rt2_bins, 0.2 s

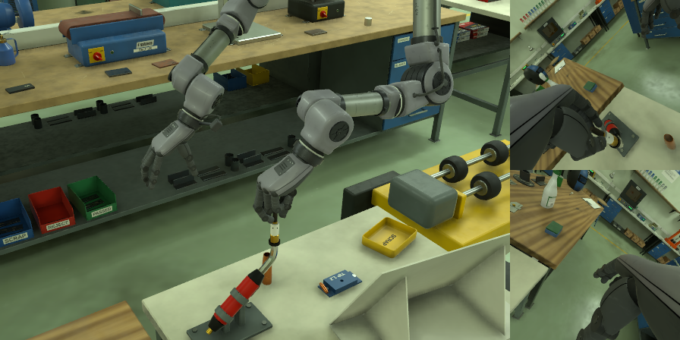R 617 85 984, 0 0 -100, 100 0 0, 96, tips 15 -12 123, 26 105 124, 5 106 125, -16 106 122, -40 102 103. L 505 400 1029, -1 1 -100, -98 18 1, 14, tips 15 -32 124, 22 -61 125, 5 -61 125, -11 -40 66, -27 -38 59. Camera 1009 1249 1685, -41 -77 -49, -88 47 0

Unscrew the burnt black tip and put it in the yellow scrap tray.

0 128 128 128 128 128 128 0 128 128 128 128 128 128 128 128 128 128 128 128 128 128 128 128 128 128 128 128 42 218 128 128 128 128 128 128 128 128 128 128 128 128 128 128 128
